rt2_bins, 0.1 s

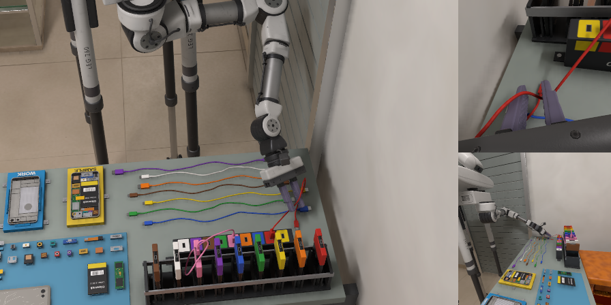R 723 278 54, 78 14 -61, 20 -98 2, 20. Base. Camera 1721 -283 1624, -60 22 -77, 31 95 3

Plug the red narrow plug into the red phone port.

0 128 128 128 128 128 128 212 128 128 128
